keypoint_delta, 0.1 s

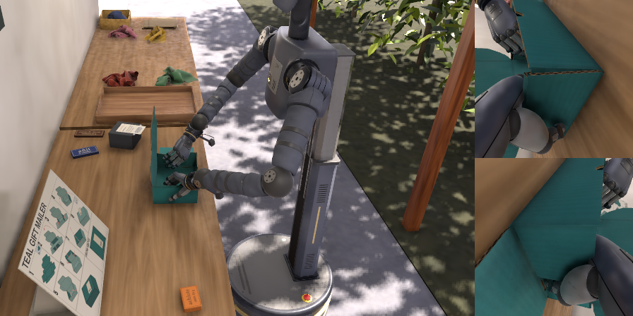R -231 1043 1588, -70 71 -8, 11 -1 -99, 0, tips 12 42 123, 18 55 125, 4 53 125, -12 51 122, -28 51 110. L -199 1032 1356, -67 74 -6, 10 1 -100, 9, tips 16 -36 122, 22 -60 125, 4 -59 124, -13 -58 122, -27 -57 109. Base. Camera 1062, 3 53 85, 100 -5 0

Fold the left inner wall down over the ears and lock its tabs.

R502516503499499503499499503t506525488i501485493m500492496r501496498l501499500 L497514497501501506502502489t503479490i498515494m500507497r501507498l500500500
